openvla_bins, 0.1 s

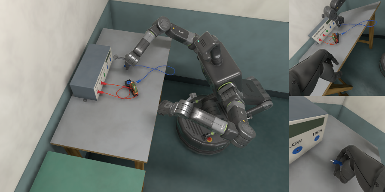R -124 -199 1631, -21 56 80, 2 -82 57, 1, tips 14 35 105, 19 57 108, 6 45 62, -10 43 56, -22 42 51. L 125 92 1300, 6 51 86, 74 55 -38, 12, tips 15 -28 124, 15 -66 126, 6 -44 74, -10 -40 66, -21 -39 60. Base. Camera 2056, 1 -58 -82

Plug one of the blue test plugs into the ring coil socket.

128 128 128 128 128 128 0 128 128 128 128 128 128 128 128 128 128 128 128 128 128 128 128 128 128 128 128 128 31 128 128 128 128 128 128 128 128 128 128 128 128 128 128 128 128 128 128
